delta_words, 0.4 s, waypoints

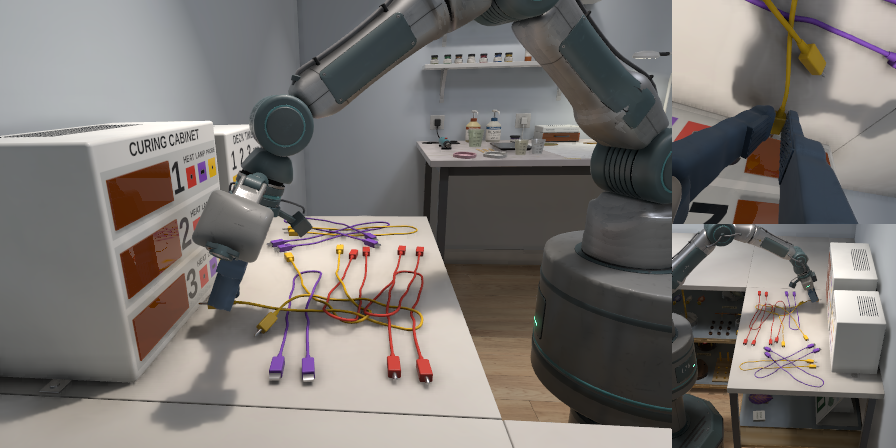R -163 266 525, -37 92 -12, 5 -10 -99, 12. Base. Camera 314, -1 30 96, 100 3 0

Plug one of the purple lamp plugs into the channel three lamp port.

R left 4 down 20 near 32 ccw 14 close 11 B500500500
